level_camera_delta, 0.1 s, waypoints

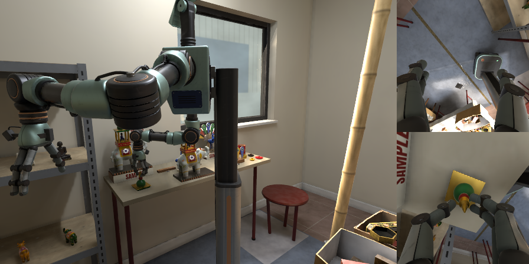R -360 465 1249, 0 100 0, 89 0 -47, 25, tips 0 -22 145, 12 20 146, -12 21 146. L -422 212 558, -1 100 1, 7 -1 100, 126, tips 0 75 145, 12 -74 147, -12 -74 147. Base. Camera 550, 0 17 98, 100 2 0

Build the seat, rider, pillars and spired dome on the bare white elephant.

R500500500501501499493t500504500i500497500m500497500 L500500501499500499500 B500500500
